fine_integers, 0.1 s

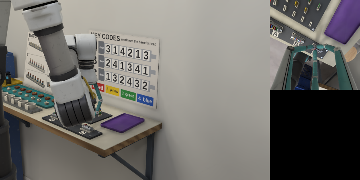R 380 -50 50, 0 0 -100, -8 -100 0, 14, tips 0 -14 199, 11 7 200, -11 7 199. Camera -488 -880 524, 79 55 -28, 58 -82 3
38043,-4956,5005,31373,-1274,-30,1422,0,-1388,19905,1126,715,19961,-1130,704,19930

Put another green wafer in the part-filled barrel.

41737,-2717,5201,31375,-1275,-31,1544,0,-1422,19903,1199,741,19960,-1186,739,19929
